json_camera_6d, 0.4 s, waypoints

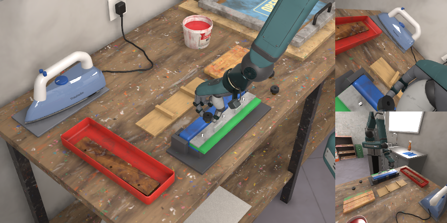R 110 11 1236, 1 74 68, -82 -38 43, 11, tips 15 29 124, 16 66 125, 7 45 63. Base. Camera 955, -1 -74 -67
{"arm": {"position": [0.110, 0.011, 1.236], "rotation": [-0.579, 0.556, -0.596, -0.816, -0.382, 0.434], "gripper": 0.011, "thumb": [0.015, 0.029, 0.124], "index": [0.016, 0.066, 0.125], "middle": [0.007, 0.045, 0.063]}, "base": [0.000, 0.000, 0.000]}

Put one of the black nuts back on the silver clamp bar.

{"arm": {"position": [0.094, 0.040, 1.231], "rotation": [-0.542, 0.568, -0.619, -0.840, -0.354, 0.410], "gripper": 0.000, "thumb": [0.015, 0.036, 0.122], "index": [0.016, 0.059, 0.123], "middle": [0.007, 0.045, 0.063]}, "base": [0.000, 0.000, 0.000]}
